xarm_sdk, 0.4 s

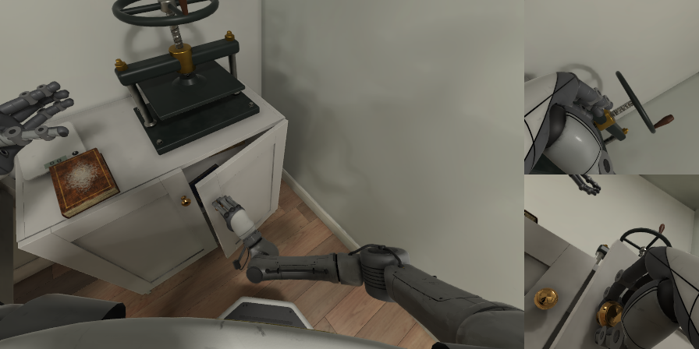R 477 197 211, 65 73 -22, 15 16 98, 13, tips 15 29 134, 25 61 134, 6 57 135, -11 56 131. L 409 403 635, 57 -81 12, -82 -58 -1, 104, tips 9 10 133, 25 -112 135, 7 -113 135, -11 -113 131. Camera 127 11 867, 60 6 -79, 10 -99 0
right.set_servo_cartesian([476.8, 197.0, 211.4, 102.5, -0.4, 138.4])
right.set_gripper_position(110)
right.move_thumb(15.1, 29.4, 133.9)
right.move_index(25.2, 61.4, 133.6)
right.move_middle(5.7, 56.8, 135.3)
right.move_ring(-10.9, 55.8, 131.5)
left.set_servo_cartesian([409.1, 403.1, 635.5, -4.6, -83.3, 129.8])
left.set_gripper_position(850)
left.move_thumb(8.8, 9.9, 133.1)
left.move_index(24.9, -112.5, 134.8)
left.move_middle(6.5, -112.5, 135.3)
left.move_ring(-11.4, -113.2, 131.3)

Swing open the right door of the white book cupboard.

right.set_servo_cartesian([432.9, 102.7, 211.7, 102.7, -0.2, 141.7])
right.set_gripper_position(0)
right.move_thumb(16.1, 60.3, 121.9)
right.move_index(22.6, 48.4, 128.9)
right.move_middle(5.8, 47.0, 129.9)
right.move_ring(-10.9, 56.0, 131.4)
left.set_servo_cartesian([409.1, 402.9, 635.2, -5.3, -83.4, 130.5])
